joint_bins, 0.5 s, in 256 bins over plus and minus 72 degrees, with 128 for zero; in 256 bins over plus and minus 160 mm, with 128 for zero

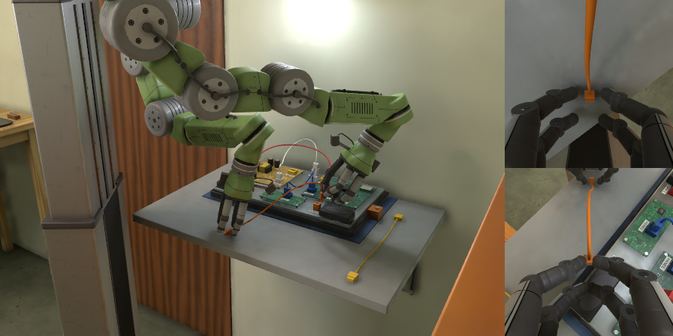R joints -25 43 30 8 70 -147 -10, 473 30 100, -54 -6 -84, -9 100 -1, 4, tips 19 -9 144, 18 11 145, -18 3 145, -18 -5 145. L joints -41 -41 53 88 69 -145 -166, 216 19 28, -27 -1 -96, 3 -100 0, 25, tips 19 20 147, 18 -21 147, -18 -20 147, -18 20 146. Torso joints 830. Base. Camera 257 -1045 618, 2 92 -38, 100 -2 0

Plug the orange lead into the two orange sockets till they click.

128 128 128 128 128 128 128 0 128 128 128 128 128 128 128 128 128 128 128 128 130 129 130 123 134 126 129 50 128 128 128 128 128 128 128 128 128 128 128 128 128 128 128 128
